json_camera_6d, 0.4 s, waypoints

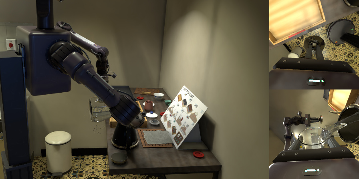R -93 94 1469, -47 -29 83, -3 95 32, 84. L -222 36 1749, -6 95 31, -34 27 -90, 13. Base. Camera 1640, 6 -95 -31
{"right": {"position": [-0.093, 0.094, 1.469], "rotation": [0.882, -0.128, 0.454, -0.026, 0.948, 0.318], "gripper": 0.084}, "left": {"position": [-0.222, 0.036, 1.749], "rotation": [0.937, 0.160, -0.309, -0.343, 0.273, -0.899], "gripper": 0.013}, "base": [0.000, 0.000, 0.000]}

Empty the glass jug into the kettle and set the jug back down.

{"right": {"position": [-0.089, 0.091, 1.471], "rotation": [0.872, -0.020, 0.489, -0.137, 0.949, 0.282], "gripper": 0.074}, "left": {"position": [-0.222, 0.036, 1.749], "rotation": [0.938, 0.159, -0.308, -0.342, 0.270, -0.900], "gripper": 0.000}, "base": [0.000, 0.000, 0.000]}
